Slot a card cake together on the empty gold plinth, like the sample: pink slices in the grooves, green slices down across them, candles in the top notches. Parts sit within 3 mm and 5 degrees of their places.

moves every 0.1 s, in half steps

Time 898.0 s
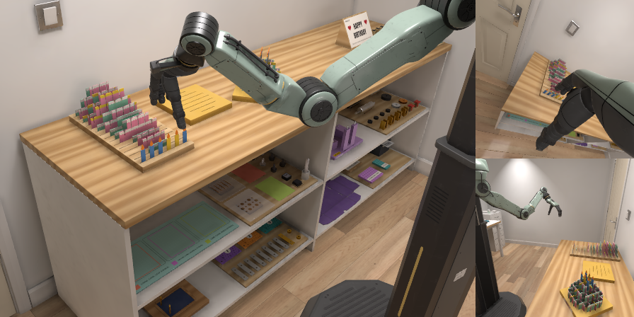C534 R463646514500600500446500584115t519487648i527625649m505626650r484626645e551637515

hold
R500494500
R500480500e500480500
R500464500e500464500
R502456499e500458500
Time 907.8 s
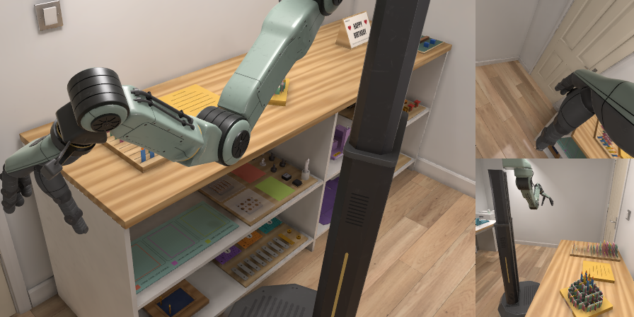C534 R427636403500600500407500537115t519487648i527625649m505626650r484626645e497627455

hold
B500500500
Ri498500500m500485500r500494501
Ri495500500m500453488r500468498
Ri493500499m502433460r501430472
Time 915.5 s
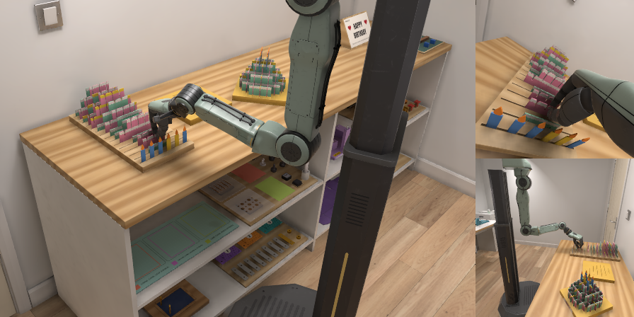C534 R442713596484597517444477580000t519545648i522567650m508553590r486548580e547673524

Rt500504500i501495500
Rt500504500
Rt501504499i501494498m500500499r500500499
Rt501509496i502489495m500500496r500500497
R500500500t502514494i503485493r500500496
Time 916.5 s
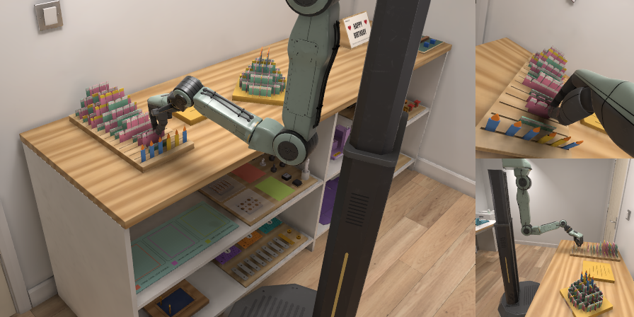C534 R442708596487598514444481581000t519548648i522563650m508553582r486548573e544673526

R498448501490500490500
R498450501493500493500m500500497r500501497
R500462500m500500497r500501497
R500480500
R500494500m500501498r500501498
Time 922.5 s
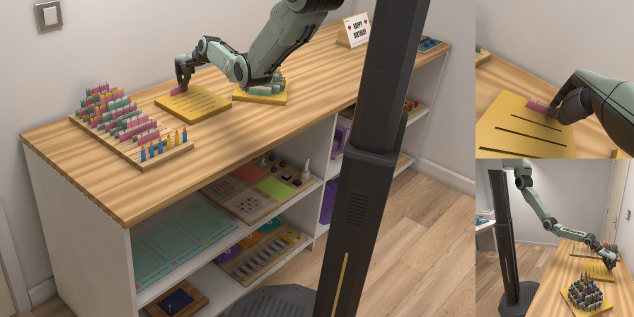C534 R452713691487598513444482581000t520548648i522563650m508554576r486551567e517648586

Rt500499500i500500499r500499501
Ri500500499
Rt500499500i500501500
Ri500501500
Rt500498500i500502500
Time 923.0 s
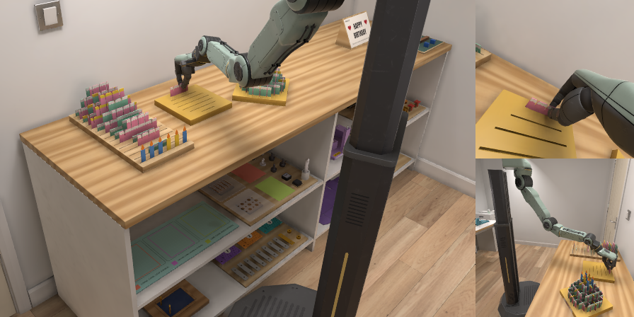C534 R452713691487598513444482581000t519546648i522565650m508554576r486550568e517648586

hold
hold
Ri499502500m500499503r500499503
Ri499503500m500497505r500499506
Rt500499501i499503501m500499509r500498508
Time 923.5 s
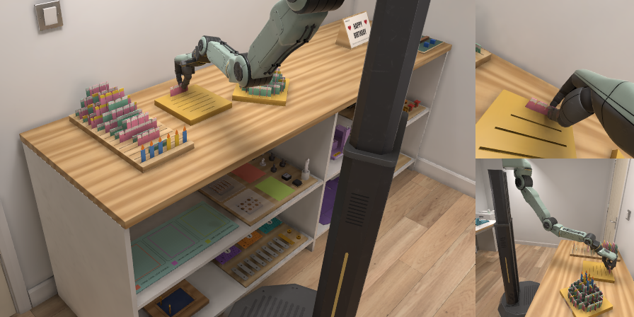C534 R452713691487598513444482581000t519544648i522568649m508552579r486549571e517648586

Rm500501506r500499507
Rm500500504r500499506
R500486500m500500503
R499466498m500500503r500500502
R498450482m500500503
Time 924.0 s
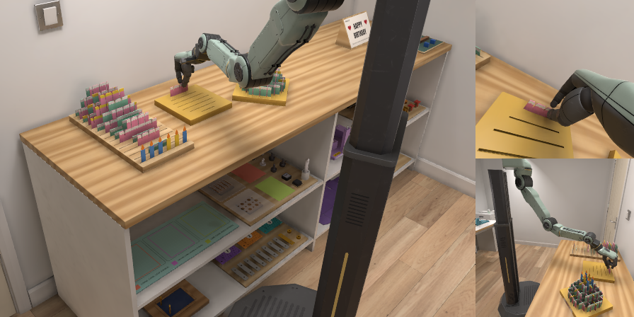C534 R452709691487598513444482581000t519543649i521570651m508552587r486548579e517649585

R492444460m500500503
R488456433499500498500t501499500m500500502
R485476414
R481492401498500497500
R480496400
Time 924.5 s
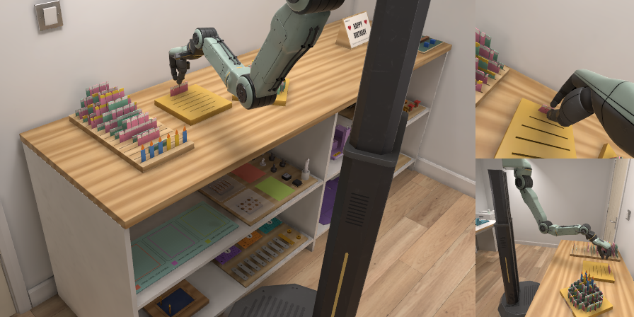C534 R449700672488598513444483581000t520542649i521570651m508552589r486548579e520659569

R480498400
R483500400496500498500
R483498400
R480498400
R480500400
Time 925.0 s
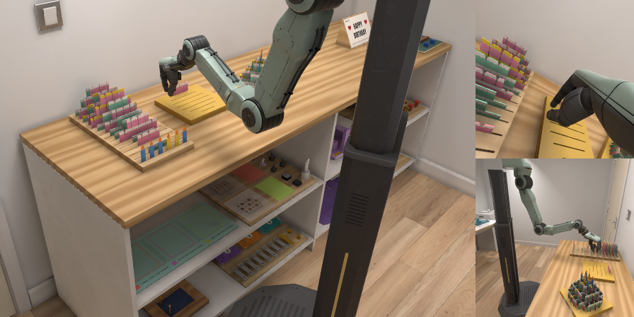C534 R444698645489599512444484581000t520542649i521570651m508552590r486548579e524667551

R482500399496498498500
R482498399
R480498400496500498500
R480502400
R480504400
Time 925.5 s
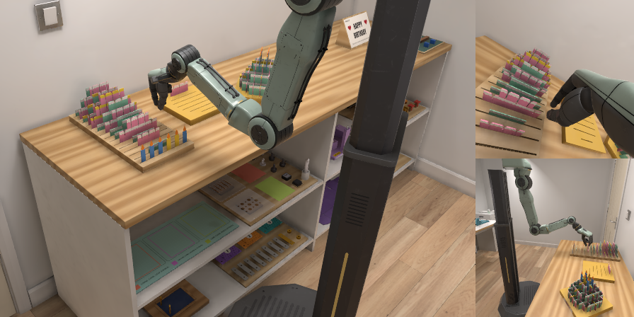C534 R440698617491599511443486581000t520542649i521570651m508552590r486548579e530671538

R483512410498500497500
R487524427
R491532455497498499500
R496534483
R499524496
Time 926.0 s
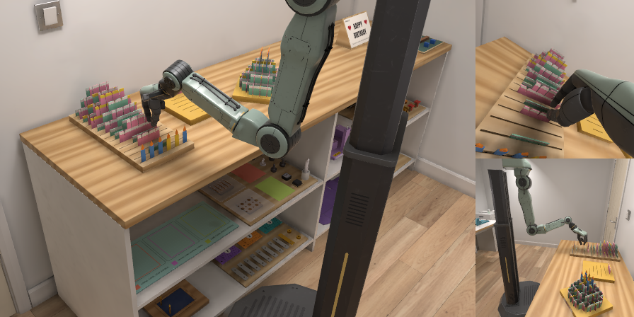C534 R437704601492599510443487581000t520542649i521570651m508552590r486548579e534672532

hold
hold
R500516500
R500534500
R500536500
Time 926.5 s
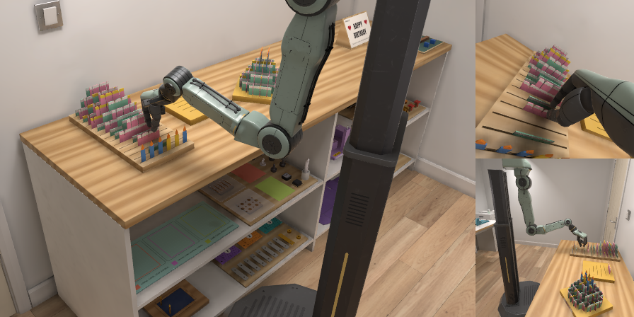C534 R437709601492599509443488581000t520542649i521570651m508552590r486548579e535672531

R500528500
R502514499
hold
R500500500
Rt500503500i501497500
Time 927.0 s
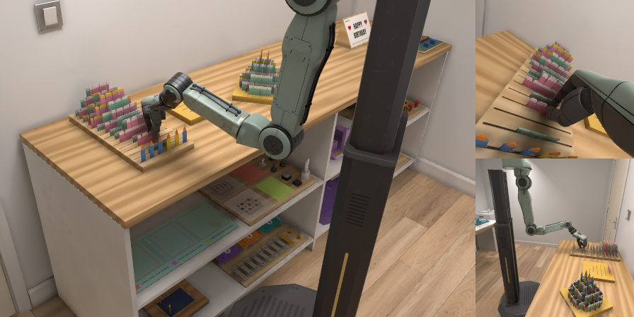C534 R437713601492599509443488581000t520542649i521570651m508552590r486548579e536672531

Rt500506500i501494500
Rt500506500i501494500
Rt500506500i501494500
R500498500t500505498i501494498
R500492500t501510496i502489496m500500497r500501497
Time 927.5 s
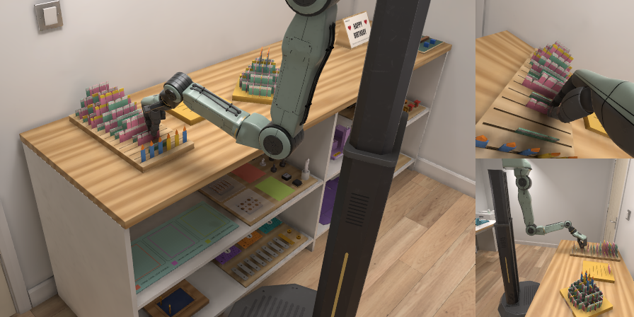C534 R437713601492599509443488581000t520546650i523563650m508552589r486548579e536672531

R500486500t501516494i502485494m500500496r500500496
R500478500t502518493
R500470500i502490495m500500496r500500497
R500458500t502518494m500500496r500500497
R500450500t502517494i502489495m500500496r500500497
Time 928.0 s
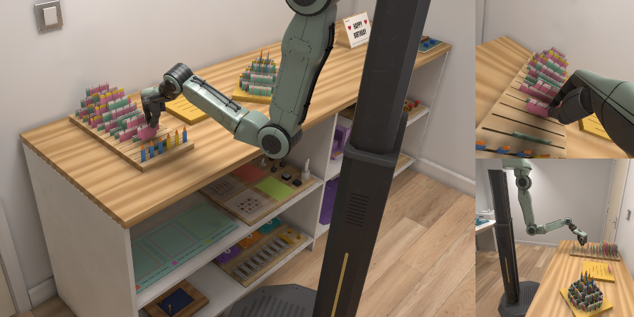C534 R437704601492599509443487581000t520549648i523564650m508552583r486549574e535672531

R500454500i502486494m500500496r500501497
R500466500m500500496r500501497
R500482500
R500494500m500500497r500501497
hold
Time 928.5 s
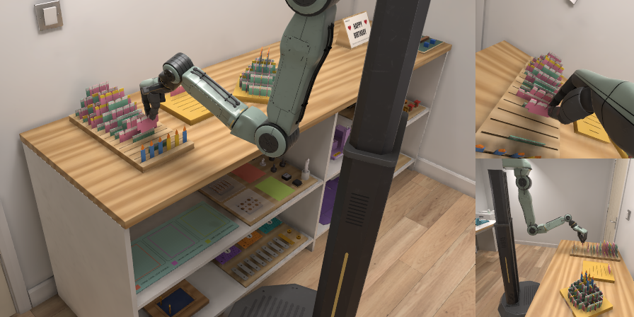C534 R437698601492599509443488581000t520549648i524564650m508553578r486550569e533672532

Rm500501498r500501498
R502500503
R511500517m500501499r500501499
R524500532502502499500
R538500549503502498500
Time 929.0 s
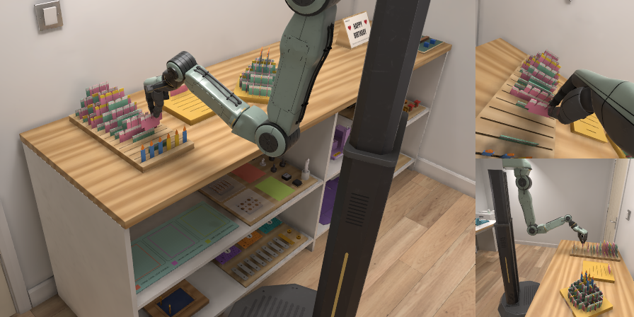C534 R440698606492599510443487581000t520549648i524564650m508554576r486551568e534672533

R548500564503502498500
R556500571505502497500t503514495i501485494
R559500576505504497500
R557502577505504497500
R558500579505502497500
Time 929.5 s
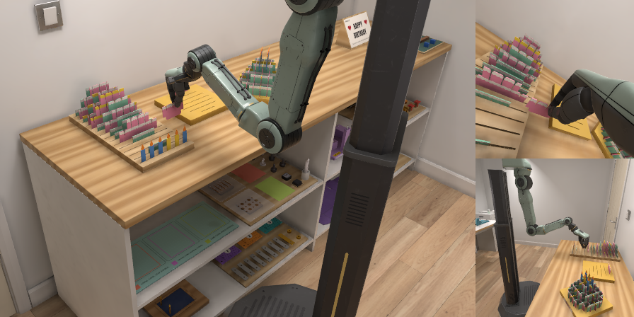C534 R456698626495599514445486582000t520549648i522564650m508554576r486551568e535672536

R558498579507502496500
R560500578507504496500
R559502576505504497500
R559500576506502498500
R559504576505502497500
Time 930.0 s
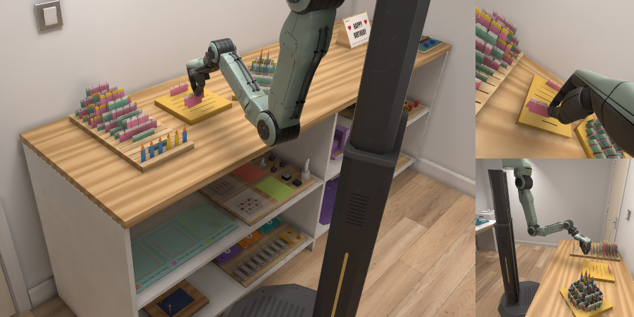C534 R472698648498598518446484583000t520549648i522564650m508554576r486551568e535671543

R556508575505502497500
R547520562505502497500
R536532546505502497500
R519534524
R504530507
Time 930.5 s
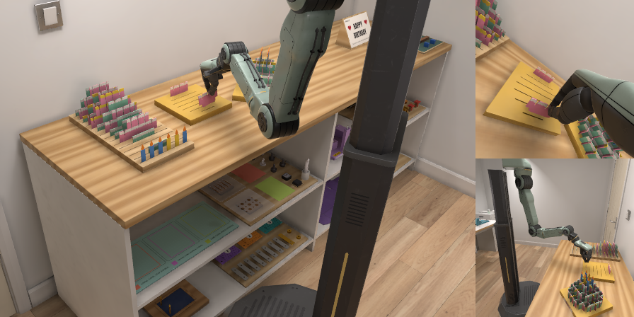C534 R482705662501598521447483583000t520549648i522564650m508554576r486551568e535669549

R499518498
hold
hold
hold
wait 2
R499500498498498501500
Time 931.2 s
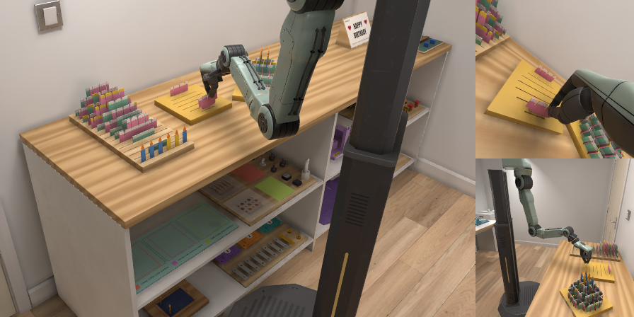C534 R482707661501598521446482583000t520549648i522564650m508554576r486551568e535670549

R500500500498496501500
R501500502500496500500
R500500500500496500500
R501500497500496500500
R502500499498496501500
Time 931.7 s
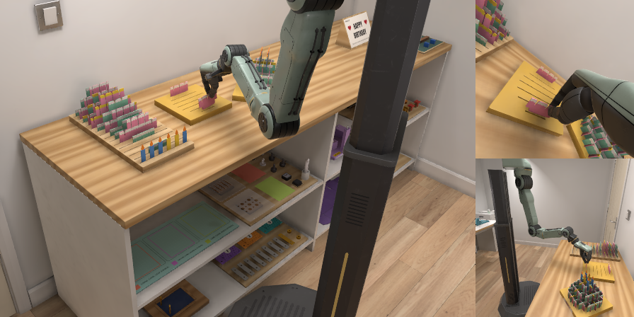C534 R482707661500598521443483581000t520549648i522564650m508554576r486551568e535670549

R500502500
R500506500
R500510500
R502510499
R502506496498500504500
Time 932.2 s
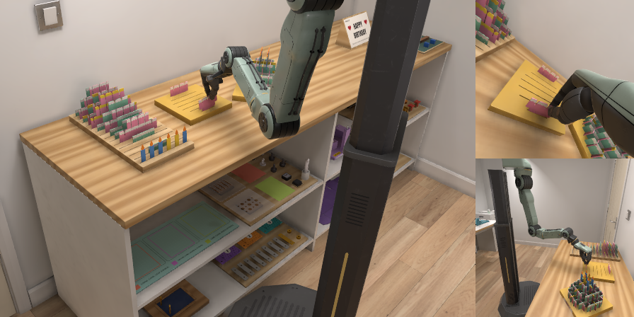C534 R482709661499598520443483580000t520549648i522564650m508554576r486551568e535670549

R501506497496500505500
R498506501495500503500
R498506501495500506500
R501506502495500506500
R502508503493500507500
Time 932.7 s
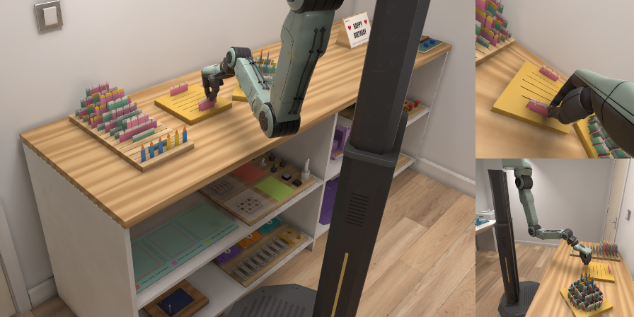C534 R482710661493599515444484581000t519549648i522564650m508554576r486551568e536669550

R503508505493500507500
R505510504495500506500
R504512502
R501508502497500502500
Rt504514495
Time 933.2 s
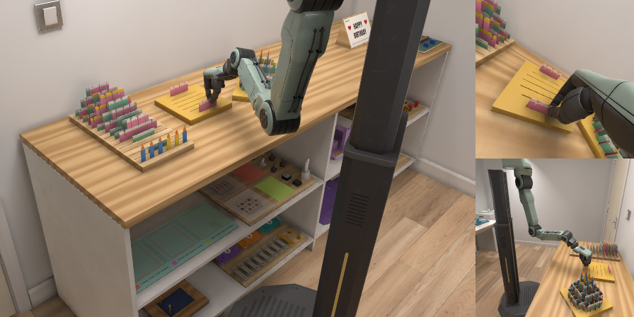C534 R483713662489599510444485582000t519549648i522564650m508554576r486551568e536669552

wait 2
Rt502508497i501492497
Rt500501500i500499500
Rt500499500i500501500
hold
Rt501499500i500500499
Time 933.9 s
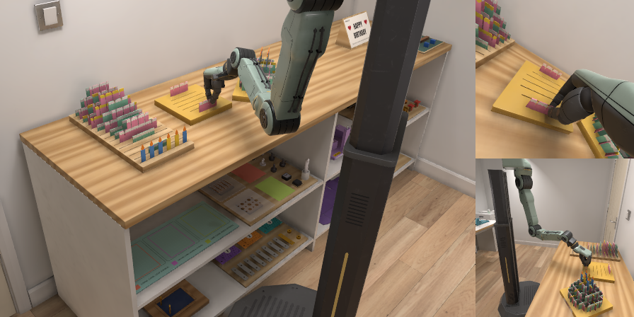C534 R483713662489599510444486582000t519547648i522566650m508554576r486551568e536669553

Ri500501500
Rt501497500i500503500
Rt500496500i499504500
Rt500497500i499503500
Rm500498504r500498505
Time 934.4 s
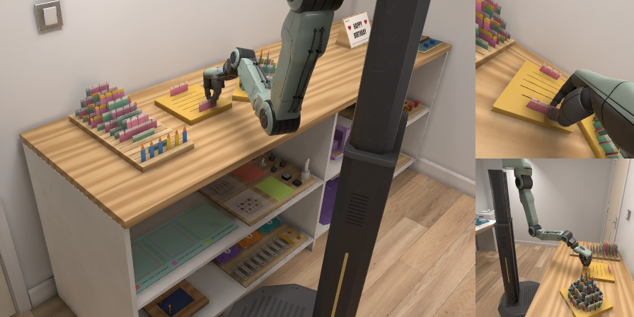C534 R482713662489599510444486582000t519543648i522569650m508554576r486551568e536669553

Rm500499509r500497508
Rm500499506r500498509
Rm500500504r500499507
Rm500500503
Rt500499500
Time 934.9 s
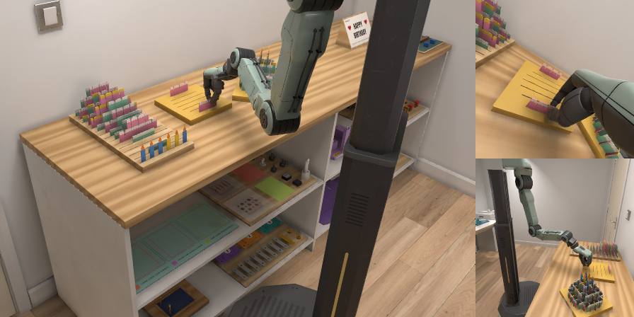C534 R482713662489599510444486582000t519543648i521570650m508552584r486548578e536669553

R500492500m500500503r500500501
R500474500m500500503r500500501
R494456495
R480444482m500500503
R462446465
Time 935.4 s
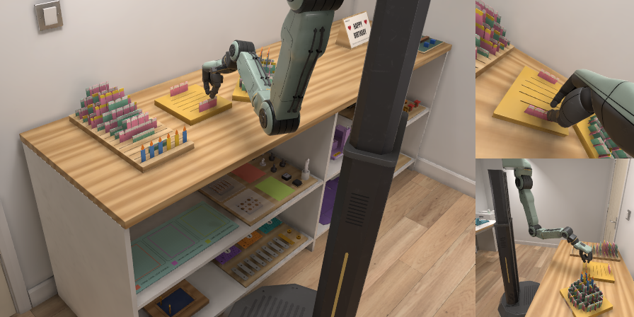C534 R481704660489599510444485582000t519542648i521570650m508552588r486548580e536669552

R444458449
R432472440499498498500
R428480437
R427486436499500498500
R430486436
